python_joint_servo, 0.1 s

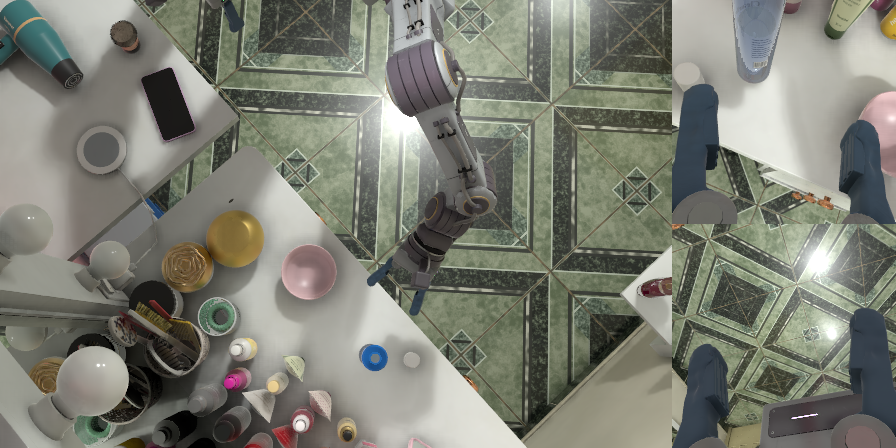R joints 161 -13 59 77 53 -77 7, 308 45 321, 0 0 -100, 0 -100 0, 72. L joints 141 28 -64 103 -54 14 -30, 373 568 150, 76 23 -61, 26 -96 -4, 72. Torso joints 412. Base. Camera 496 557 1378, -10 -12 -99, -77 64 0
right.servo_j([2.804, -0.227, 1.029, 1.337, 0.924, -1.352, 0.122])
right.gripper.move(0.072)
left.servo_j([2.465, 0.489, -1.115, 1.792, -0.944, 0.245, -0.524])
left.gripper.move(0.072)
torso.move(0.412)
base.move(0.000, 0.000, 0.000)

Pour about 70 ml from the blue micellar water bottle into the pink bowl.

right.servo_j([2.805, -0.228, 1.027, 1.336, 0.924, -1.353, 0.121])
left.servo_j([2.414, 0.679, -1.006, 1.714, -0.972, 0.463, -0.626])
